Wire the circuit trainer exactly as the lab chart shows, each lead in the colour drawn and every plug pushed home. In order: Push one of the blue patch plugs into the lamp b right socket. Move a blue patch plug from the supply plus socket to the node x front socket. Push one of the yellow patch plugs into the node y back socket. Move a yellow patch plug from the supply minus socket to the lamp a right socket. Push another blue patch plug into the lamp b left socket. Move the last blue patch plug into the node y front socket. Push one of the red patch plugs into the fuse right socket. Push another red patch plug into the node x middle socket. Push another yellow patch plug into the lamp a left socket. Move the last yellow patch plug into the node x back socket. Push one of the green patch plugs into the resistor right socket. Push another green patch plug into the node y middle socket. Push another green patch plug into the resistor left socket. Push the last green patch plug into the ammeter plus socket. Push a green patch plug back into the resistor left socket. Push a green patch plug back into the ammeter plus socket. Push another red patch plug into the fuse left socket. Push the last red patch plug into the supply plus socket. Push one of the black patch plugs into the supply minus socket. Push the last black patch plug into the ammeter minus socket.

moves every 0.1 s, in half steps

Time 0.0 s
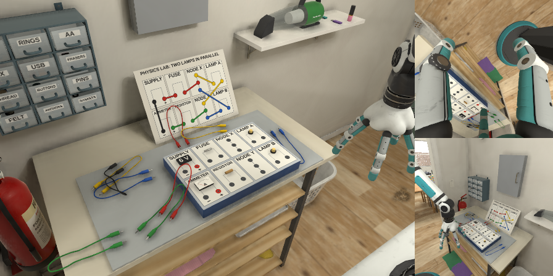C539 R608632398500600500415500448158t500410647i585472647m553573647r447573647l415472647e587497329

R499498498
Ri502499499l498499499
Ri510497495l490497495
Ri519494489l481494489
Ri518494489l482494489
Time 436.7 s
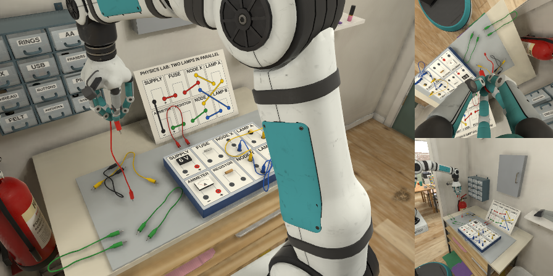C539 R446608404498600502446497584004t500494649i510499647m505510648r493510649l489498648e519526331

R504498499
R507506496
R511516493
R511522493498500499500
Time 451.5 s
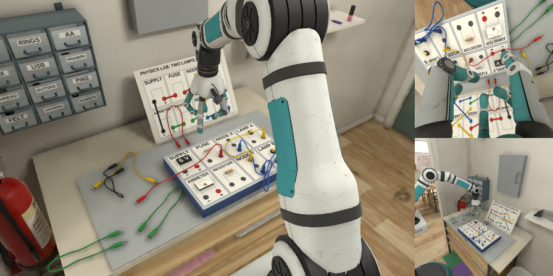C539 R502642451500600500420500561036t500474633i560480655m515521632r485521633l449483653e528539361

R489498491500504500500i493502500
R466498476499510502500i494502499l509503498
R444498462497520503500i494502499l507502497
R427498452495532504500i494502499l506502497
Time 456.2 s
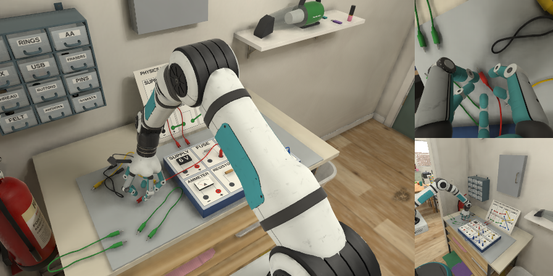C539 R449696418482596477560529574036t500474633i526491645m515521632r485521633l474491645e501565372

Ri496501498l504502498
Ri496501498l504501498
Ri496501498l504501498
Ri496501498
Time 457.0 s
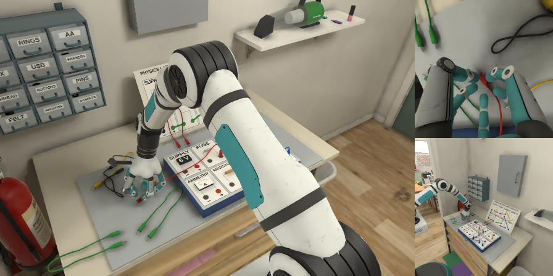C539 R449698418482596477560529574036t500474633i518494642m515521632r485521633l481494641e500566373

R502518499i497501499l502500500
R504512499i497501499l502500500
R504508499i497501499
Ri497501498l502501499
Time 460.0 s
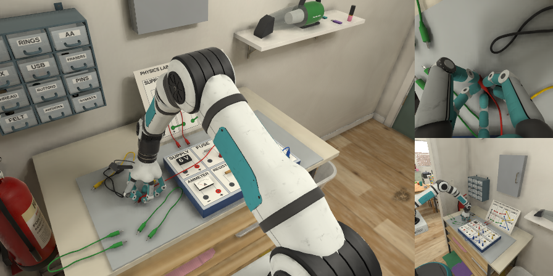C539 R449703418482596477560529574036t500474633i509498639m515521632r485521633l487496641e499569374

hold
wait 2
R502498499
R502488499
R504472499i490501494
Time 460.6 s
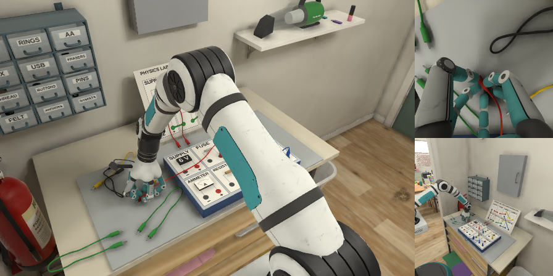C539 R449702419482596477560529574036t500474633i509499640m515521632r485521633l487498641e499569374

R503456497l509501495
R503450497
R502454499i491500494
R502472499
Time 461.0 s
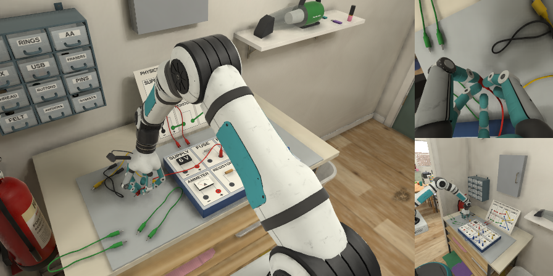C539 R449692418482596477560529575036t500474633i508498639m515521632r485521633l487498642e501562371

R502490499l510500494
R502498499
hold
Rm496494502r505494502
Rm500500504r499501504
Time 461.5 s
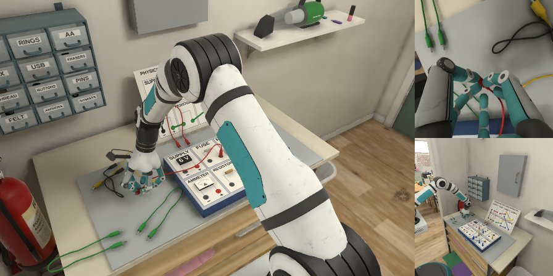C539 R449692418482596477560529574035t500474633i508498639m515521633r485520633l487498642e502562370

Rm501502504r498502504
Rm504505505r496506505
Rm504505505r497505505
Rr497504504
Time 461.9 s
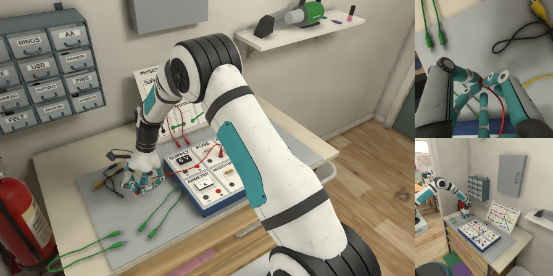C539 R449692418482596477560529574040t500474633i508498639m517523639r483524639l487498642e502562370

Rm503504504r497504504
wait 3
Rm503504504r497504504
hold
hold
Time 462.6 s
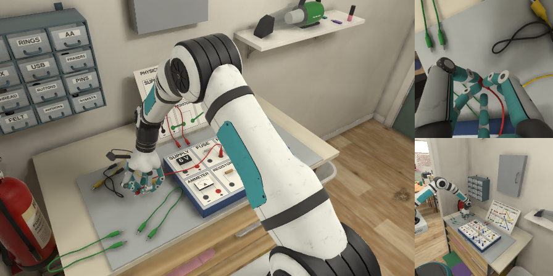C539 R449692418482596477560529574051t500474633i508498639m522530646r478530646l487498642e502562371

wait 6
Rm495494502r505494502
hold
Rm495494502r505494502
Rm495493501r504493501
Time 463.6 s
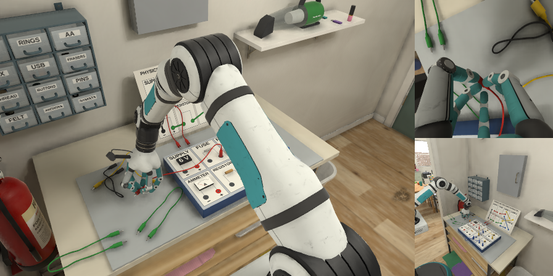C539 R449692418482596477560529574045t500474633i508498639m519526649r481526649l487498642e502562371

Rm495493501r504493501
Rm495493501r504493501
Rm495493500r505493500
hold
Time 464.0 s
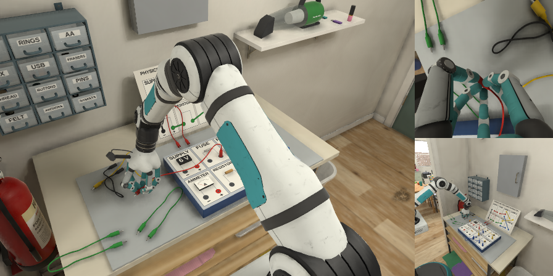C539 R449692418482596477560529574033t500474633i508498639m513519650r486519650l487498642e502562371

hold
Rm494491498r506492498
Rm494491497r507491497
Rm494491497r507491497
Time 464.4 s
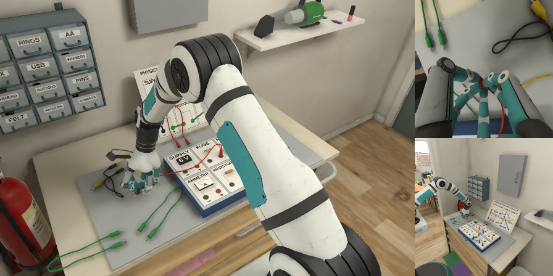C539 R449692418482596477560529574022t500474633i508497639m509512649r490513649l487498642e502562371

Rm493490495r508490495
Ri491503494m491491495r509490495
Ri491504493l510502494
hold
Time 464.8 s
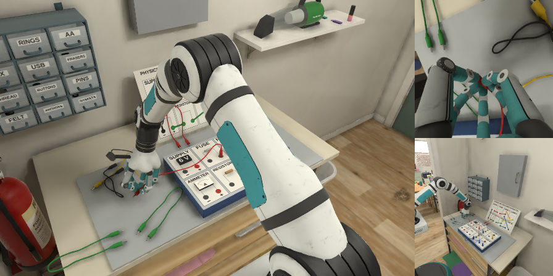C539 R449692418482596477560529574018t500474633i508495640m508508649r491509649l487496642e502562371

hold
hold
hold
Rt500509505i508498500m500499500r501500500l492498500
Ri508499500m500499500r501500500
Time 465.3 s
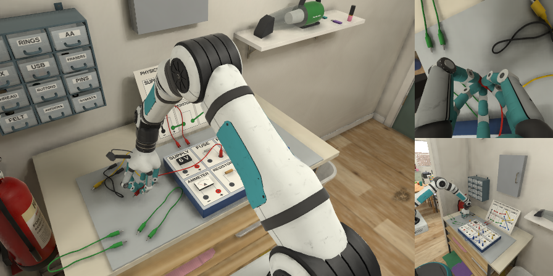C539 R449692418482596477560529574017t500475634i509495639m509508649r491509649l487496642e502562371

Rt500510505i508499500m499500500r500501500l492498499
Rt500506505i510497502r499500500l494498501
Rt500501506i505498502m500501500l498499501
Rt500496507l500500501
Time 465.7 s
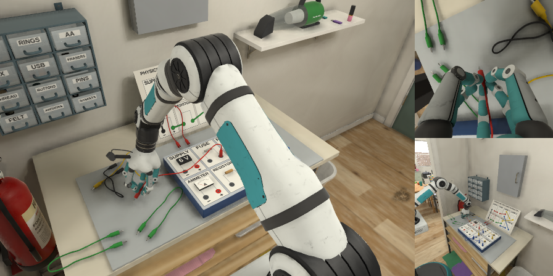C539 R449692418482596477560529574010t500484642i519492640m508508649r491509650l479494642e502562371

hold
Ri499500501
Rl501500500
hold
hold
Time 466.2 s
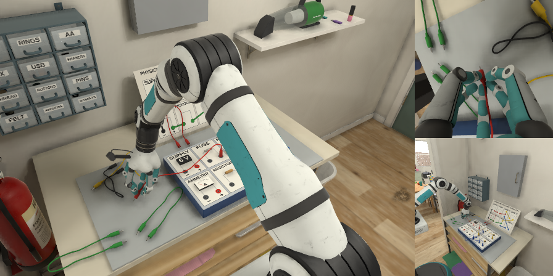C539 R449692418482596477560529574014t500480647i519492642m508508649r491509650l480494642e502562371

Rt500512500i493504500m495497497r506496496l508502500
hold
Rt500512499i493504500m496497497l508502500
Rt500513496i492503500m494496495r506495495l508503500
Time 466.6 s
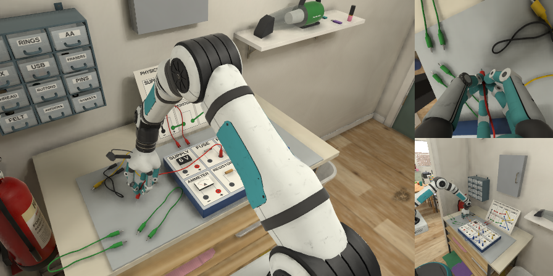C539 R449692418482596477560529574006t500488648i513495642m507508648r493508648l487495643e502562371

Rt500518492i492503500m493495494r507494494l508503499
Rt500519490i492503499m492493493r508492493l508503499
Rt500520487i492502499m490489491r509489491l508502499
Rt500519485i494500500m491487490r509486490l506501500
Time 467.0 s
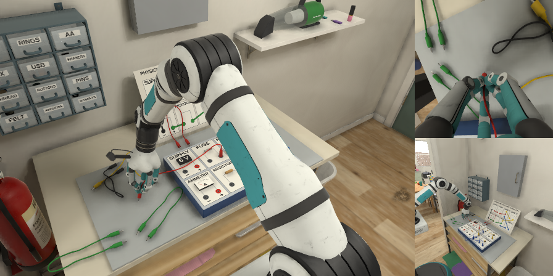C539 R449692418482596477560529574003t500493647i510499644m505510647r495510647l490499644e502562371

Rt500517485i496499501m491486491r508485490l504500501
hold
Rt500501499i496499500m497495498r502494497l504499500
Ri494499498m496492496r504490495l505499498
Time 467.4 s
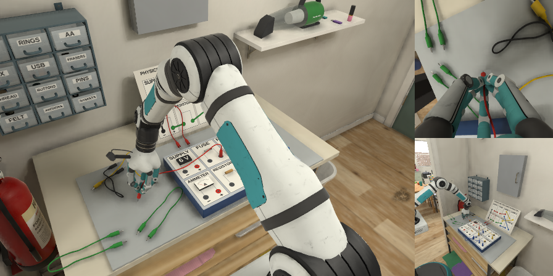C539 R449692418482596477560529574003t500493645i509498647m506509647r494509647l490499647e502562371

R504494501t500502500i491499497m494489494r506487493l508499497
R512472507502496501500t500505498i489501495m492487491r506487492l511499495
R521446515502492501500t500509496i487503493m491487490r508486491l514501493
R527424524504486501500t500512494i486505491m490488490r510487490l516503490
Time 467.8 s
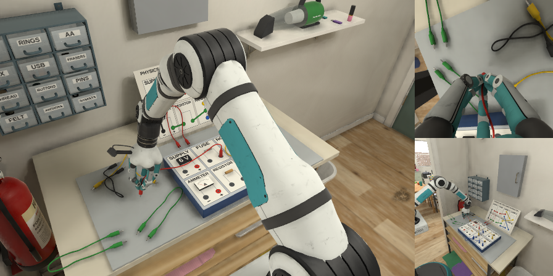C539 R451686420482596478558529576002t500490648i508495648m505505646r494506647l491496648e504558369

R533414528507480502500
R536406532507474504500
R538406533509470502500t500505497i498503497m498499499r503499498l504503497
R541408536509468502500t500508494i497505496m496499497r505498496l506505495
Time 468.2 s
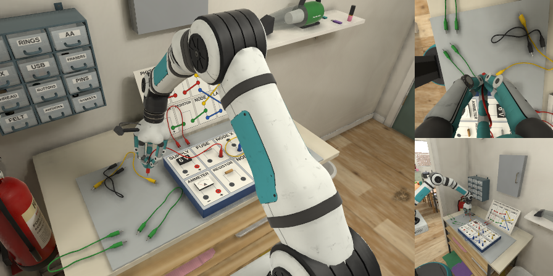C539 R458667427484597480542525587002t500490648i508496647m505506647r494506647l491496647e510550365

R546414539509466502500t500511491i497506496m495498496r507497495l509507493
R552422546511464501500t500512490i493506494m493495495r508494494l512507492
R558428550511462503500t500512490i490505493m491491492r510489491l514505491
R563434555511460501500t500512492i487503493m490488491r509487491l515502491
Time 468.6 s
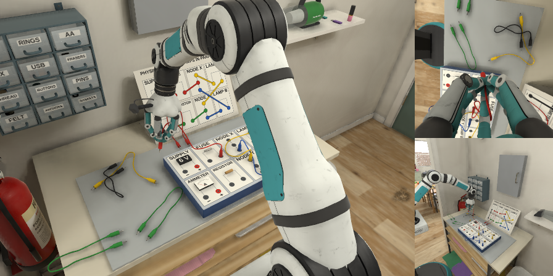C539 R469650437487598484517518597003t500495643i509500646m506510647r496510647l492500646e517545363

R565440557511458501500
R568442558511458501500
R570444557510458499500
R574456558510458499500
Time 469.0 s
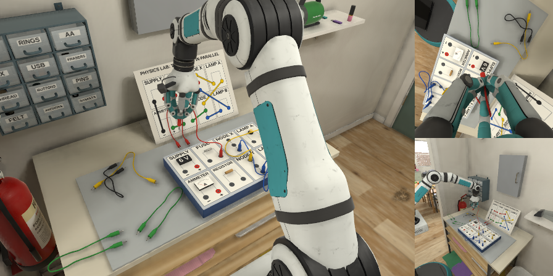C539 R483638449490599488486511598002t500495644i509499646m506510647r495510647l492500646e522544365

R580470557510456499500
R586486555508458500500
R589500552508458498500
R591514550510458497500
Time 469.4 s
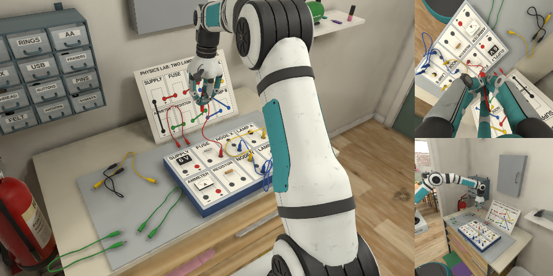C539 R501634462494599492456505590002t500495644i509499646m506510647r495510647l492500646e528548371

R589522546510460497500
R588530542508462498500
R583544539508464498500
R569562531508466498500
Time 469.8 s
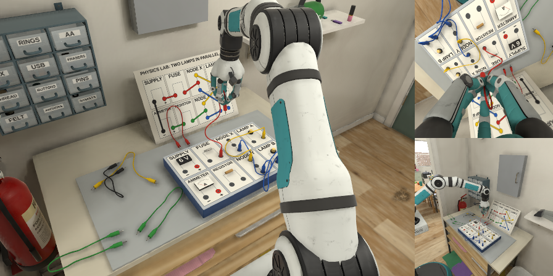C539 R519642472497600496432501574002t500495644i509499646m506510647r495510647l492500646e534553376

R551580521505468496500
R532590512505472496500
R518592505505476496500
R510584499503482497500
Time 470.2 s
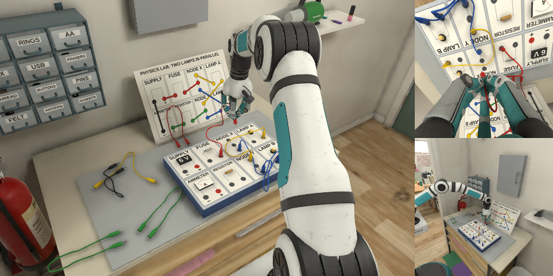C539 R527660475499600499418500557002t500495644i509499646m506510647r495510647l492500646e537560381

R506572498504490499500
R501556498502496499500
R501540498
R499520498
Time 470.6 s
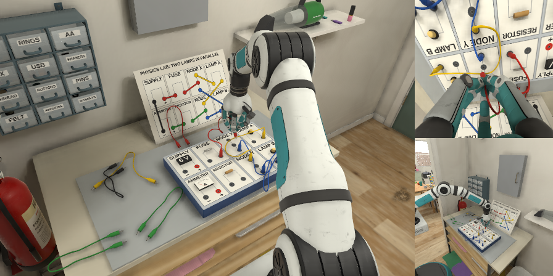C539 R528673475500600499415500553002t500495644i509499646m506510647r495510647l492500646e536565385

R499506498502500499500
Rt500498504i495498498m495492497r502491497l503497500
Rt500499504i492497497m494490496r502487495l505495499
Ri490497496m494489495r502486494l507495498
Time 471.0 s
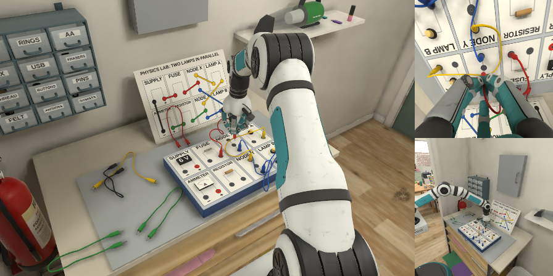C539 R528675475500600500415500553003t500491648i509497647m506508648r494508648l491497647e536565385

Ri487499493m492487492r505485492l511497496
R501496496t500507496i485502491m492488491r508487490l512502493
Rt500512492i485506490m493491493r511490491l514507491
hold
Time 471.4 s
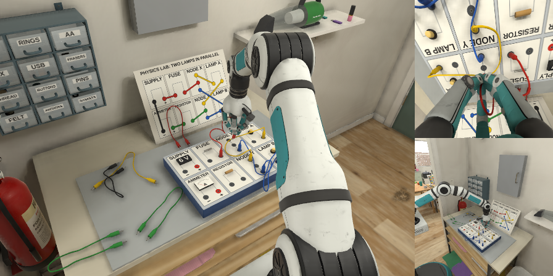C539 R528674475500600500415500553001t500489649i507494647m504504646r493502646l492493648e536565384

R499498498t500509493i497507497m499502499r507505499l504509495
Rt500512490i496510495m500504499r510507498l504512495
Rt500514487i494511494m500504499r511507497l505513494
Rt500513489i492508493m497498497r512502495l507509493
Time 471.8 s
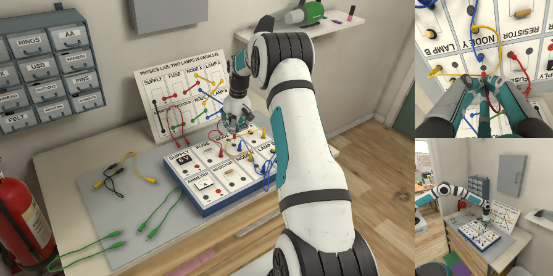C539 R528674475500600500415500553004t500497642i510502646m507512648r496512647l492503645e536565385

Rt500508495i488503492m493490494r512494493l509503494
Rt500500503i485498492m491488493r507487493l510494496
Rt500492508i495493500r497488498l502488502
Rt500490508i493491499r496484496l502487503
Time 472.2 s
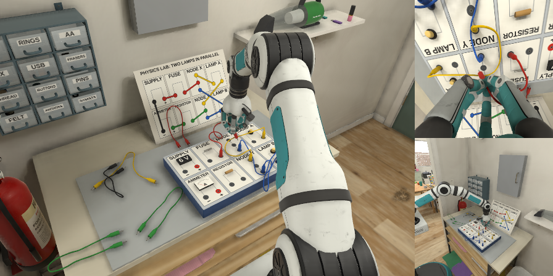C539 R528674475500600500415500553002t500497643i509499646m508509647r498512647l492502645e536565385

Rt500490507r497488497l503489501
Rt500497502i495500497r501494498l504497498
Rt500502499i495505497r503499499l505503497
hold
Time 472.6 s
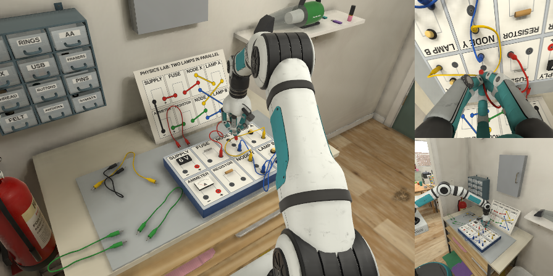C539 R528674475500600500415500553001t500491648i512493649m506505646r493505647l488494649e536565385

Rt500503498i494505496
Rl506503496
hold
R499500498
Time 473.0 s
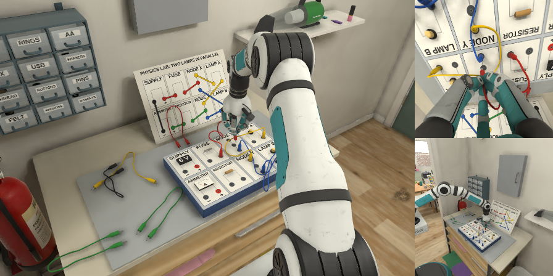C539 R528674475500600500415500553001t500492647i512495649m505506646r493506647l488495649e536565385

R496506501
R495512504
R493518506
R493518506
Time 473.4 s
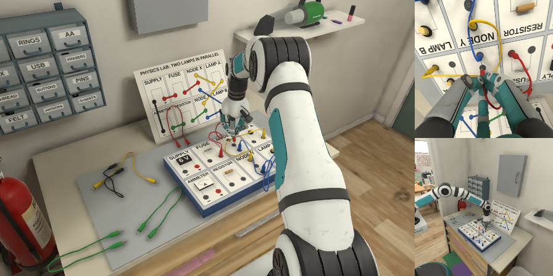C539 R527677476500600500415500553001t500492647i512495649m505506646r493506647l488495649e536567386

R495512504
hold
R499498498
hold
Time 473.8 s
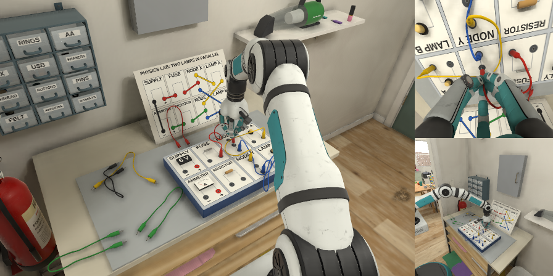C539 R526679477500600500415500553001t500492647i512495649m505506646r493506647l488495649e535569387

hold
R499500498
R498500501
R498500501
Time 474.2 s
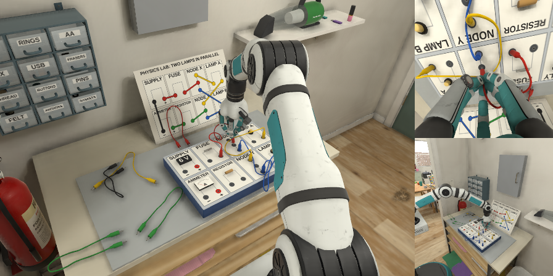C539 R526679477500600500415500553001t500492647i512495649m505506646r493506647l488495649e535570387

R500502500
R500502500
R500504500
hold
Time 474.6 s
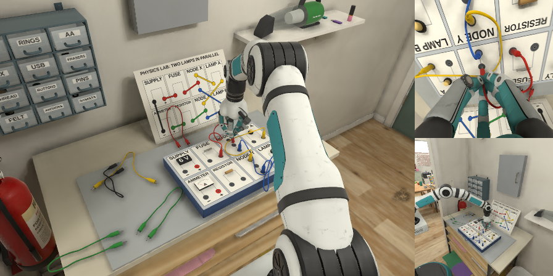C539 R526680478500600500415500553001t500492647i512495649m505506646r493506647l488495649e535570387

R499504498
R501506498
hold
R506506492m494494495
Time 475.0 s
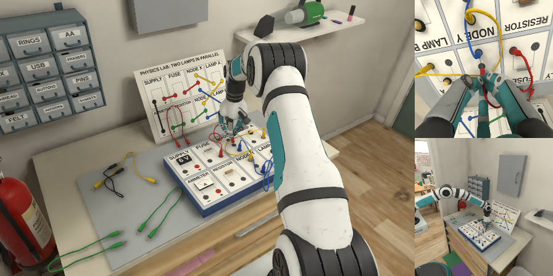C539 R526680478500600501415500553001t500492646i512495649m505506646r493507647l488496648e535571387

R510508485
R514508482
R514508482
R511508487
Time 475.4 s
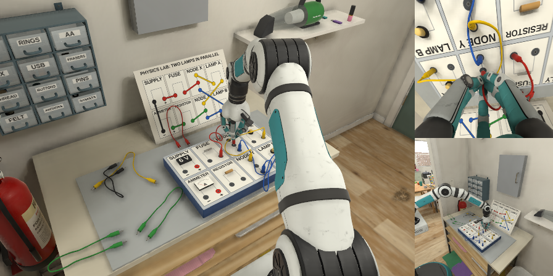C539 R528680476500600501415500553001t500492646i512495649m505506645r493507647l488496648e536568386

hold
hold
hold
R501506498
R501512498
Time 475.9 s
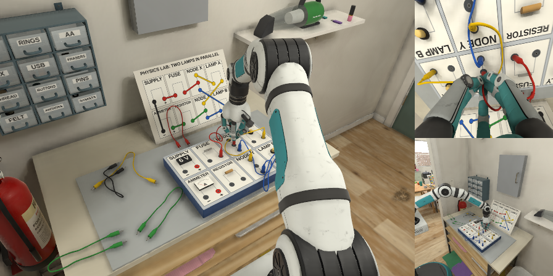C539 R528681475500600500415500553001t500492647i512495649m505506645r493507647l488496648e536568386

R501518496
R501520496r504497497
R501522496t500504498r506494495
R503522495t500506498r507491493
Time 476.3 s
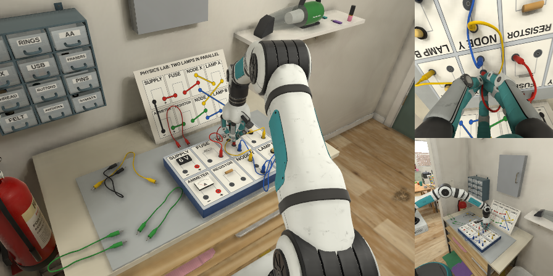C539 R528682476500600501415500553000t500492646i512495649m504505644r494508647l490497647e536569387

R503524495t500508497r509489491
R501526498t500509496r510487490l509503496
R499520498t500510494l512504494
R499524496
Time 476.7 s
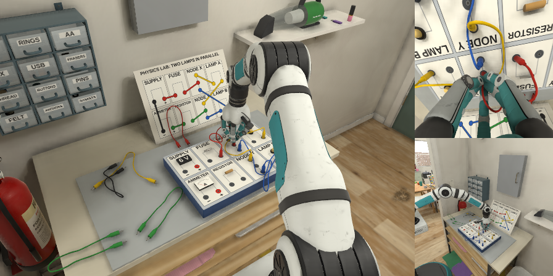C539 R528683475500600501415500553000t500492647i512495649m504506645r495508647l491497647e536570387

R500526494
R502526493t500503498r503495497l506502496
R505528495t500504497r504493496l509503494
R505528496t500506497r506490495l512504493
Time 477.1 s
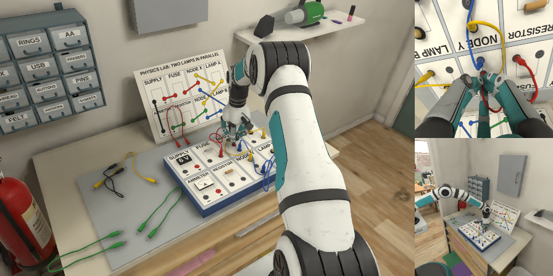C539 R528683475500600501415499553000t500492646i512495649m504506644r495508647l491497647e536570387

R503528497t500508496r507489493l514505491
R501528496t500510495r507488493
R501530496t500512494r507487491
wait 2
Rt500503499r501497499l503502499
Rt500505498r501495498l503501499
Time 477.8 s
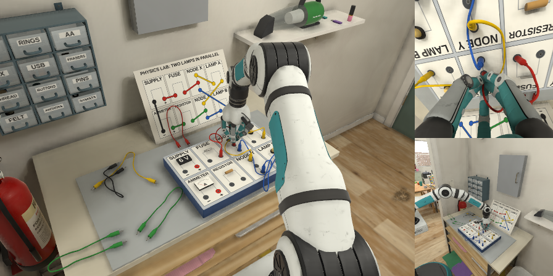C539 R528683476500600501415500553000t500492647i512495649m505506645r496507646l491498646e536570387

Rt500507497r502493497l504501499
Rt500510494r503491495l507502497
Rt500513492r504490494l510502495
Rt500490499i508498500m505506501r494506501l492497501
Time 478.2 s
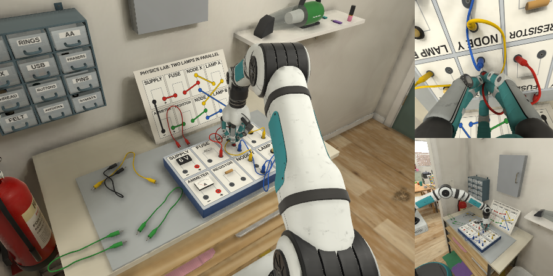C539 R528684476500600501415500553001t500491647i512496649m505507645r495507646l492497647e536571387

Rt500490499l492497501
Rt500489499m505506501r494506501l492497501
Rt500488498i508498500m506506500r495507500l492497500
Rt500490500i506498499m505506500r496507500l492498500
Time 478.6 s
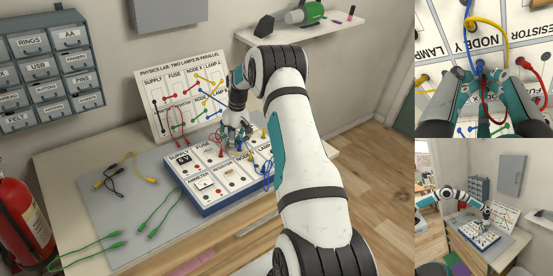C539 R528687475500600500415500553023t500477645i521493648m511514645r489514647l483494647e536572388

Rt500495501i504499498m505507500r496507500l493498500
Rt500500502i501500499
Rm501503501
hold
